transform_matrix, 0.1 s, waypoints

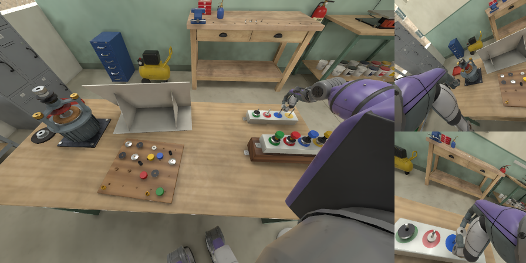R 429 -641 99, 11 12 -99, 75 -66 0, 8, tips 17 30 107, 18 62 108, 6 45 64, -10 42 58. L 339 382 429, 0 0 -100, -100 0 0, 96, tips 15 12 123, 21 -106 124, 4 -106 125, -12 -107 122. Base. Head -24 53. Camera 146 -30 567, 55 -25 -80, -41 -91 0
right matrix: 0.651 0.751 0.108 0.429 0.741 -0.660 0.125 -0.641 0.165 -0.001 -0.986 0.099; gripper: 0.008; thumb: 0.017 0.030 0.107; index: 0.018 0.062 0.108; middle: 0.006 0.045 0.064; ring: -0.010 0.042 0.058
left matrix: 0.000 -1.000 0.002 0.339 -1.000 0.000 -0.003 0.382 0.003 -0.002 -1.000 0.429; gripper: 0.096; thumb: 0.015 0.012 0.123; index: 0.021 -0.106 0.124; middle: 0.004 -0.106 0.125; ring: -0.012 -0.107 0.122
base: 0.000 0.000 0.000
head: -0.420 0.926

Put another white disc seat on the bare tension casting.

right matrix: 0.653 0.750 0.108 0.427 0.740 -0.662 0.121 -0.643 0.162 0.000 -0.987 0.096; gripper: 0.000; thumb: 0.017 0.033 0.105; index: 0.018 0.058 0.106; ring: -0.010 0.041 0.058
left matrix: 0.000 -1.000 0.000 0.338 -1.000 0.000 0.000 0.382 0.000 0.000 -1.000 0.429
head: -0.423 0.926
